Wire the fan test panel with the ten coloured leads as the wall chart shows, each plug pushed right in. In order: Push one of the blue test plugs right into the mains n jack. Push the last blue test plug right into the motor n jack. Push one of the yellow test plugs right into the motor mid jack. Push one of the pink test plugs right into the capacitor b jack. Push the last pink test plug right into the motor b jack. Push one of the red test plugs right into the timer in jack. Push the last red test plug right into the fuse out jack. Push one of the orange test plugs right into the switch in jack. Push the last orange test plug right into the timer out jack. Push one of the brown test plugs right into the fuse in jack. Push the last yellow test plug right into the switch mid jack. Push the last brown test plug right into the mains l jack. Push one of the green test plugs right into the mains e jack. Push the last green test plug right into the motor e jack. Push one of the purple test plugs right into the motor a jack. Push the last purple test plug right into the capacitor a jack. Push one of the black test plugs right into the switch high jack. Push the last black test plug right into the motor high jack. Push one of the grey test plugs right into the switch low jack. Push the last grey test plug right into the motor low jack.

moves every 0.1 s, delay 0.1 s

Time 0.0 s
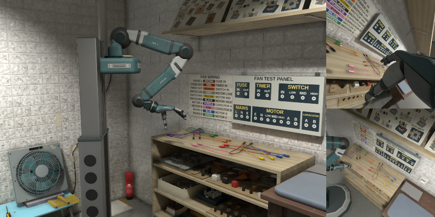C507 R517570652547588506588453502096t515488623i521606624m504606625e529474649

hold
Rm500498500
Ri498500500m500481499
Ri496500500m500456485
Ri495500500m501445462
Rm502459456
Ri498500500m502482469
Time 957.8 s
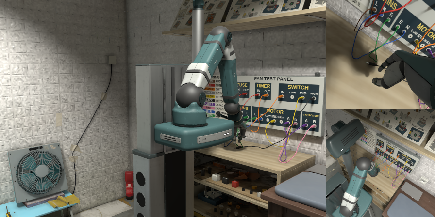C507 R600594637489598514578500562013t515527624i515566625m506544574e563462582

hold
hold
hold
hold
hold
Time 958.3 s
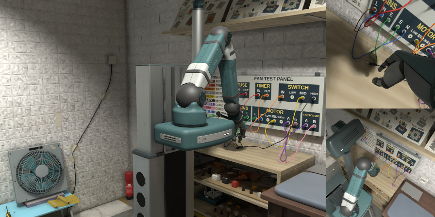C507 R600594637489598514578500562013t515527624i515566625m506544574e563462582

hold
hold
hold
hold
hold
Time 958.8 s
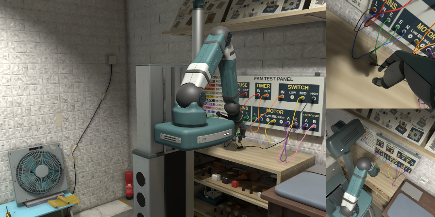C507 R600594637489598514578500562013t515527624i515566625m506544574e563462582

hold
hold
hold
hold
hold
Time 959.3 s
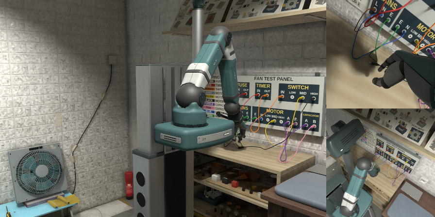C507 R600594637489598514578500562013t515527624i515566625m506544574e563462582

hold
hold
hold
hold
hold
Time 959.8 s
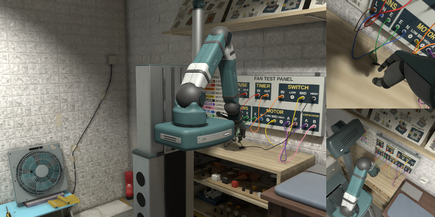C507 R600594637489598514578500562013t515527624i515566625m506544574e563462582

hold
hold
hold
hold
hold
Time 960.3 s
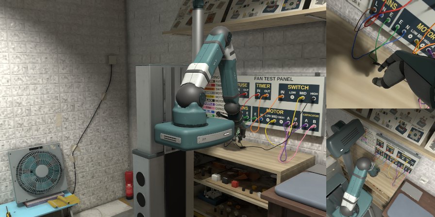C507 R600594637489598514578500562013t515527624i515566625m506544574e563462582

hold
hold
hold
hold
hold
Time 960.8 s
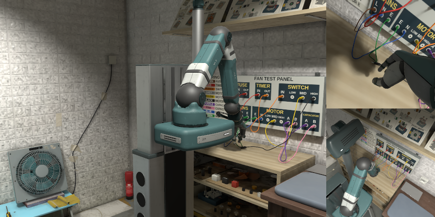C507 R600594637489598514578500562013t515527624i515566625m506544574e563462582

hold
hold
hold
hold
hold
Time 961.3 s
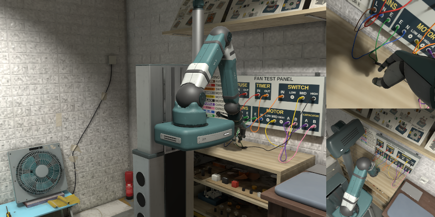C507 R600594637489598514578500562013t515527624i515566625m506544574e563462582

hold
hold
hold
hold
hold
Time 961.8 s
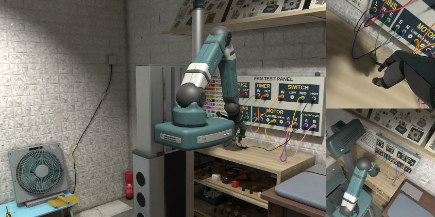C507 R600594637489598514578500562013t515527624i515566625m506544574e563462582

hold
hold
hold
hold
hold
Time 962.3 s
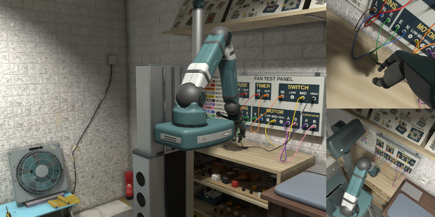C507 R600594637489598514578500562013t515527624i515566625m506544574e563462582

hold
hold
hold
hold
hold
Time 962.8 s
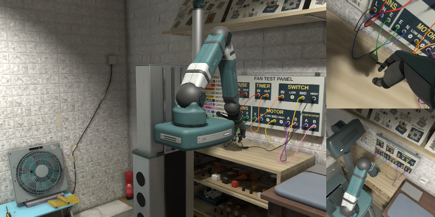C507 R600594637489598514578500562013t515527624i515566625m506544574e563462582

hold
hold
hold
hold
hold
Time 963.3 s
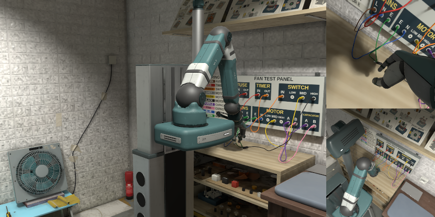C507 R600594637489598514578500562013t515527624i515566625m506544574e563462582

R508504507
R518508514499500499500
R524511519
R525510521
R522508518
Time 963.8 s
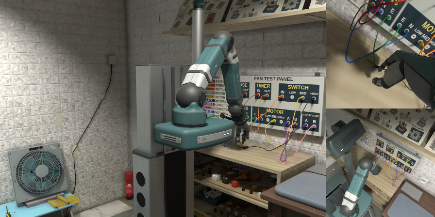C507 R608598644490599512578500562013t515527624i515566625m506544574e567467585

R518506513
R510503507
R503500502500500500500
hold
hold
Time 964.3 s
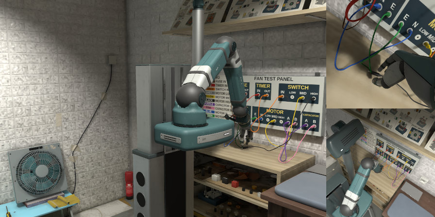C507 R614600649490599512579501562013t515527624i515566625m506544574e570472588

R504505503501501500500
R508510506
R506512505
R502512502500501500500
hold
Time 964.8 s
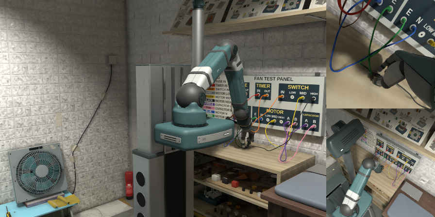C507 R616604651490599513579500561013t515527624i515566625m506544574e572476590

R500502500
R500500500500500500500
hold
Rt500505500i500497500
hold
Rt500505500i500497500
Rt500504500i500496500
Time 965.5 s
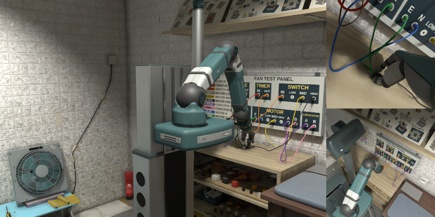C507 R616605651490599513580500561009t515530624i515564625m506543574e573477590

Rt500504500
Rt500504500i500496500
Rt500504500i500496500
Rt500504500i501496500
Rt500504500i501496500
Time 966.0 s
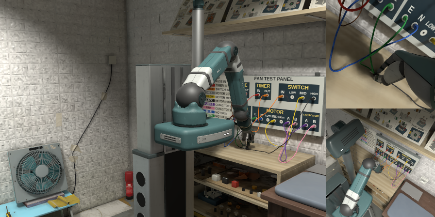C507 R616605651490599513580500561001t515536624i516559625m506543574e573477590

Rt500501500i500499500
Rt500504498i500496498m500500499
Rt501506498i501494498m500500497
R500501498t500507498i501494498
R503502491500502500500m500500497
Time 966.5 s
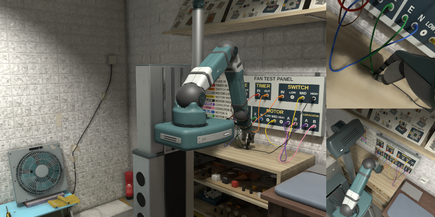C507 R616605651490599513580500561000t515537624i516557625m506544573e573477590

R505503484500503500500m500500497
R500503482t500506498m500500497
R493503483m500500497
R488503484
R488503485500501501500
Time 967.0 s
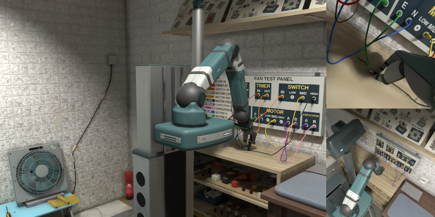C507 R616606644491599514581500558000t516539624i516557625m506544569e574475588

R494503488502504502500
R500504491503507503500
R503504492504508503500
R504503492504509503500
R504503493505509503500
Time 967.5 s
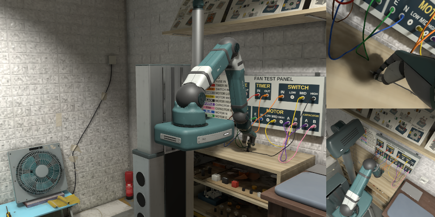C507 R614606639489597519586499551000t516538624i516557625m506544568e574474586

R505504493505509503500
R505503493505509503500
R504503493505508503500
R504503493506508502500
R504503493506508502500
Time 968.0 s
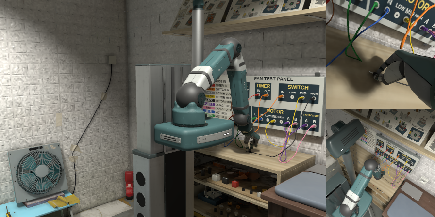C507 R616606636488594531593500537000t516538624i516557625m506544568e576474585

R505503493506508502500
R505503493506508503500
R504503493506508502500
R504503493507508502500
R504503493507508502500
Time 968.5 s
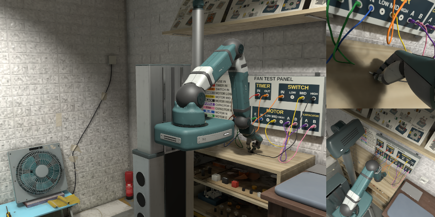C507 R618606633490590543597500523000t516538624i516557625m506544568e578476584

R504504493507508501500
R504504493507507501500
R503503494507507501500
R504503494507507501500
R504504493508507501500
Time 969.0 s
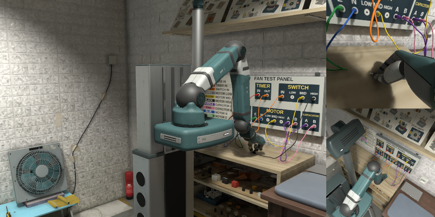C507 R620606631495583556600500509000t516538624i516557625m506544568e581478584

R505504491511509500500
R506505489514511500500
R507505488516511500500
R507505488516511499500
R507506488517510498500t500508498i501493498m500501498
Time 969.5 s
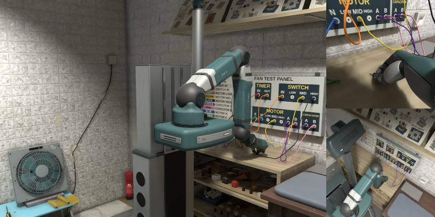C507 R624606627506569572600500492000t516538624i516557625m506544568e585485584

R507506488516509497500t500506498i501494498m500500498
R505505492510505498500t499502499i500498499m500499500
Rt499499500i500502500m500499501
R500502498501501500500t498498500i499504500
hold
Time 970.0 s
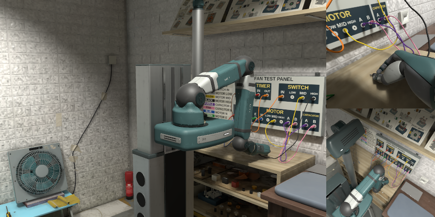C507 R627607623517552584598500480000t519536625i516557625m506543567e591494584

hold
Rt498500499i500501500
R500500499
R500501498t498501500i500498501m500500507
Rt499499500
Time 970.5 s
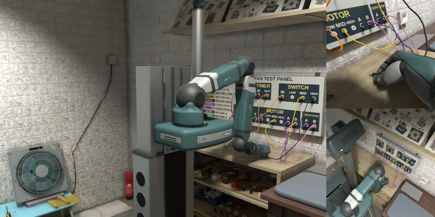C507 R627607623517551584598500480002t517534624i516560625m506543567e591495584

Ri500496500
R500501500t499503499i500498499
Rt500508498i501495498m500500498
Rt500511497i501493497m500500497
Rt500509497m500500497
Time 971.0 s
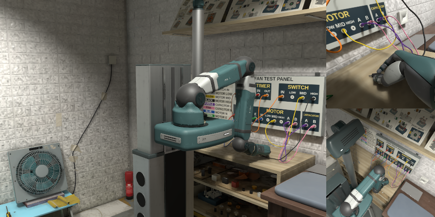C507 R627607622518551584598500479001t517534624i516558625m506543574e591495584

Rm500500497
Rt499508498i501493498m500500497
Rm500500497
hold
R500500499t499510497i501491497m500500497
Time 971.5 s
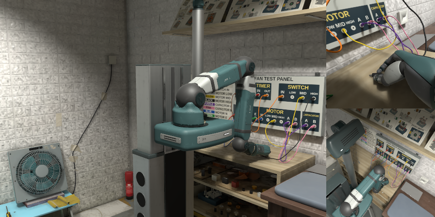C507 R627607622518551584598500479000t517536624i516558625m507544569e591495584

R499496494500501500500t500512496i502488496m500500497
R497492489500502500500t500513495i502487495m500500497
R497485487500502500500t500509497i501491497m500500497
R498482489t500505499i500495499m500501498
R499488494500501500500t501505499
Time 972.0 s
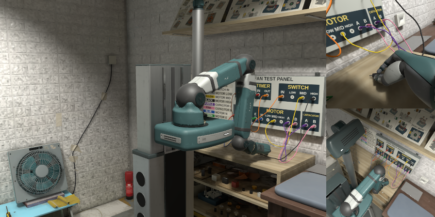C507 R626604618519551584597500478000t516536624i516558625m507544564e591491582

R499496498i501495498
Rt501506498m500500501
hold
hold
hold
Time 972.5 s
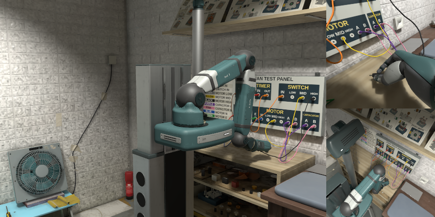C507 R626601617520551583597500477001t516536624i516558625m507545564e590488581

hold
R499494498502502504500
R499488497503504507500
R498483496505505510500
R497481495506506512500
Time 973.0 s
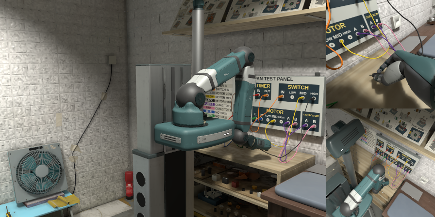C507 R625597616519550584596508473001t516536624i516558625m507545564e589485579

R498480496506507513500
R499481497506507512500
R499482498507507512500
R500484498507508512500
R502484499507508511500
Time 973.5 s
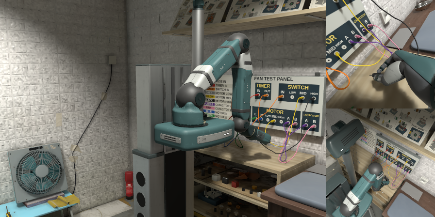C507 R624587615520544588587533463001t516536624i516558625m507545564e581471574

R502486500507508511500t502506499
R502487501507508511500
R503486502507508511500
R503486502507509511500
R503487501507509511500
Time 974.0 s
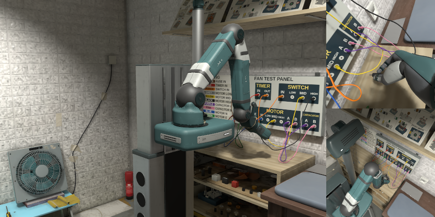C507 R626579615526536589571555457000t517536625i516558625m507545564e574461569

R503487501507509511500
R504487503507509510500
R505488504506509510500
R507489505506510511500
R510490509506510511500
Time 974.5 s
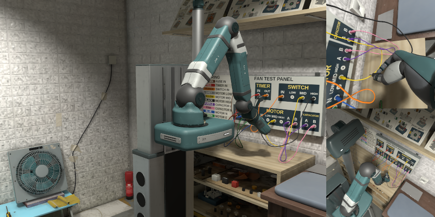C507 R628572616535531588550573454000t517536625i516558625m507545564e567455565

R514492513506510510500
R520494519506510510500
R525496523506510511500
R528498526505510510500
R529499527505509509500
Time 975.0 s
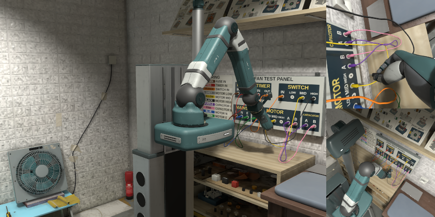C507 R639569626546529584525586456000t517536625i516558625m507545564e566455566

R528500527503506506500
R525502525t501507497
R518502519
R511501511t501509497i501493498m500500499
R505500505t501507498i501494498
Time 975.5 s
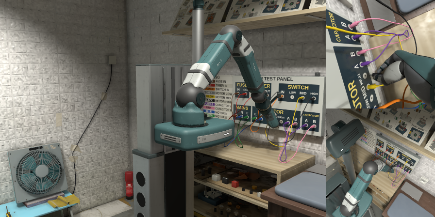C507 R652569638550530581516589458000t517536624i516558625m507545564e573462573

Rt500506499
hold
Ri500495499
Rt501506498
hold
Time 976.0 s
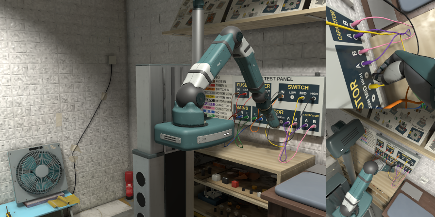C507 R653569639550530582516589458000t517537624i516559625m507545563e573463573

Rt501506498i501493498m500500501
R501499499498498499500
R502499499497496498500
R503498499496495498500
R503498500496495498500
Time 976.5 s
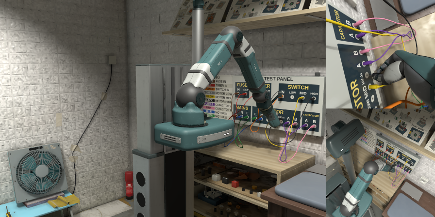C507 R653569639547532582519587456000t517537624i516559625m507545564e574463573

R503498500496495498500
R502499499496496498500
R502499499497496498500
R503499499497496498500
R503499500
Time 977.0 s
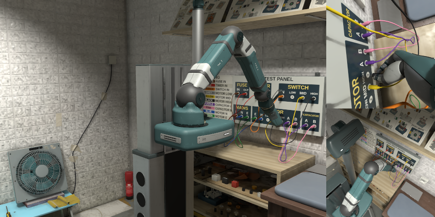C507 R655569639541536584526583452000t517537624i516559625m507545564e574463573

hold
R501500501
hold
hold
hold
hold
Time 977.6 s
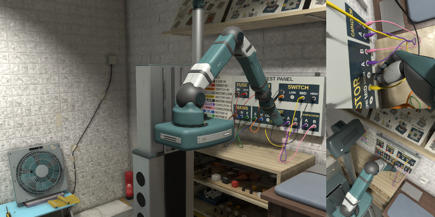C507 R655569639540536584528583451000t517537624i516559625m507545564e575464573

hold
Rt499505498
R501500501
R502500501i501494498
R502500502t500505499m500500501
hold
R501499501
